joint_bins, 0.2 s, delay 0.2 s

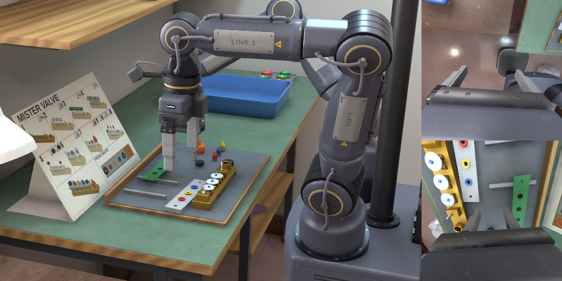R joints 8 43 17 86 -34 60 -66, 526 -191 885, -2 4 -100, 100 0 -2, 51. L joints -4 -8 -12 95 -21 90 -8, 327 361 1135, 0 0 -100, 0 -100 0, 110. Torso joints 494. Base. Camera -96 1501 1630, 28 -89 -36, -95 -31 2

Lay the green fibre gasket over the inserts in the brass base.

129 141 128 103 130 138 118 119 128 128 128 128 128 128 128 255 128 128 128 128
